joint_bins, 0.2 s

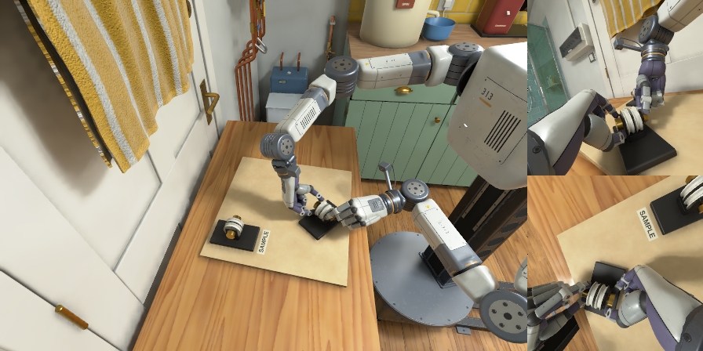R joints 85 16 -99 58 117 -80 31, 549 -30 58, -81 15 -57, 58 31 -75, 17, tips 15 24 124, 16 68 125, 7 45 62, -10 44 56, -22 42 51. L joints 37 26 -81 119 -41 -89 106, 516 24 60, 73 -20 -66, -68 -35 -64, 16, tips 16 -25 124, 17 -67 125, 7 -45 63, -10 -43 56, -22 -41 51. Torso joints 658. Camera 779 467 730, -11 -69 -71, -98 20 -4

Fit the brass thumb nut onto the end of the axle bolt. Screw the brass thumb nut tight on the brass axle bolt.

131 154 127 174 111 173 133 44 129 128 128 128 128 128 128 127 132 129 126 130 128 127 130 131 128 156 138 194 125 124 42 128 127 128 127 127 128 128 129 131 128 130 131 128 128 130 128
